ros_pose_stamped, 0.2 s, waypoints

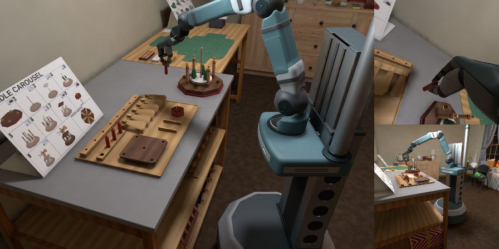R 533 -361 952, 2 -1 -100, 77 -63 2, 2, tips 15 33 124, 16 56 126, 7 45 63. Base. Camera 423 937 1486, 1 -83 -56, -100 -1 -1
pose: {position: {x: 0.5328, y: -0.3611, z: 0.9518}, orientation: {x: 0.903, y: 0.429, z: 0.006, w: 0.007}}
gripper: {position: 0.0024}
thumb: {thumb_x: 0.0150, thumb_y: 0.0331, thumb_z: 0.1243}
index: {index_x: 0.0159, index_y: 0.0562, index_z: 0.1257}
middle: {middle_x: 0.0065, middle_y: 0.0448, middle_z: 0.0628}
base: {forward: 0.0000, left: 0.0000, turn_left: 0.000}

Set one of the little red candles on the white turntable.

pose: {position: {x: 0.5074, y: -0.4128, z: 0.9502}, orientation: {x: 0.921, y: 0.389, z: 0.006, w: 0.007}}
gripper: {position: 0.0002}
thumb: {thumb_x: 0.0161, thumb_y: 0.0468, thumb_z: 0.1197}
index: {index_x: 0.0180, index_y: 0.0432, index_z: 0.1207}
middle: {middle_x: 0.0065, middle_y: 0.0442, middle_z: 0.0633}
base: {forward: 0.0000, left: 0.0000, turn_left: -0.001}
